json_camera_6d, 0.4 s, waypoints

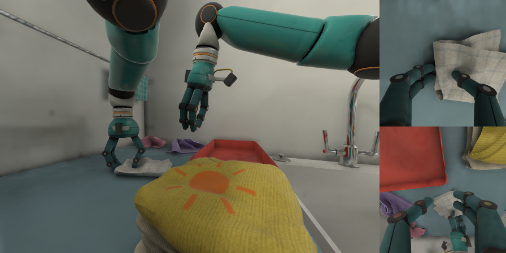R 13 -9 341, -15 96 22, -45 13 -88, 40, tips 0 -29 146, 12 28 147, -12 28 147. L -203 120 404, 2 100 6, 99 -3 11, 34, tips 0 26 145, 12 -25 146, -12 -25 146. Base. Head -3 3. Camera 157, 0 -100 -5
{"right": {"position": [0.013, -0.009, 0.341], "rotation": [0.879, 0.230, -0.418, -0.453, 0.129, -0.882], "gripper": 0.040, "thumb": [0.000, -0.029, 0.146], "index": [0.012, 0.028, 0.147], "middle": [-0.012, 0.028, 0.147]}, "left": {"position": [-0.203, 0.120, 0.404], "rotation": [-0.107, -0.055, 0.993, 0.994, -0.030, 0.105], "gripper": 0.034, "thumb": [0.000, 0.026, 0.145], "index": [0.012, -0.025, 0.146], "middle": [-0.012, -0.025, 0.146]}, "base": [0.000, 0.000, 0.000], "head": [-0.051, 0.050]}

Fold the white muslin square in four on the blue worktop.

{"right": {"position": [0.013, -0.009, 0.342], "rotation": [0.879, 0.230, -0.418, -0.453, 0.129, -0.882], "gripper": 0.040, "thumb": [0.000, -0.029, 0.146], "index": [0.012, 0.028, 0.147], "middle": [-0.012, 0.028, 0.146]}, "left": {"position": [-0.199, 0.122, 0.404], "rotation": [-0.107, -0.053, 0.993, 0.994, -0.036, 0.105], "gripper": 0.021, "thumb": [0.000, 0.018, 0.146], "index": [0.012, -0.018, 0.147], "middle": [-0.012, -0.018, 0.147]}, "base": [0.000, 0.000, 0.000], "head": [-0.049, 0.051]}
